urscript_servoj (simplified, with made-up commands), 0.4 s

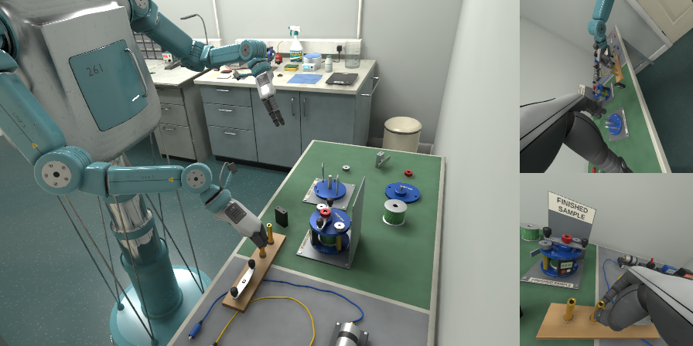R joints 25 7 -33 66 -10 -51 75, 549 -126 67, 16 29 -94, 87 -50 0, 1, tips 15 34 124, 17 56 125, 6 44 68. L joints 12 45 -13 105 62 -63 -54, 457 301 210, 31 14 -94, -43 91 0, 96, tips 15 12 123, 21 -106 124, 4 -106 125. Torso joints 491. Base. Camera 820 -687 656, -35 77 -53, 93 36 -9
right: servoj([0.4376, 0.1150, -0.5795, 1.1560, -0.1663, -0.8854, 1.3067])
right: rq_move(251)
right: set_thumb([0.015, 0.034, 0.124])
right: set_index([0.017, 0.056, 0.125])
right: set_middle([0.006, 0.044, 0.068])
left: servoj([0.2168, 0.7777, -0.2275, 1.8258, 1.0821, -1.1033, -0.9389])
left: rq_move(0)
left: set_thumb([0.015, 0.012, 0.123])
left: set_index([0.021, -0.106, 0.124])
left: set_middle([0.004, -0.106, 0.125])
set_torso([0.491])
set_base([0.000, 0.000, 0.0000])

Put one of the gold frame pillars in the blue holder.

right: servoj([0.4327, 0.1255, -0.5747, 1.2126, -0.1519, -0.9306, 1.2896])
right: rq_move(255)
right: set_thumb([0.016, 0.044, 0.121])
right: set_index([0.018, 0.047, 0.122])
right: set_middle([0.006, 0.044, 0.063])
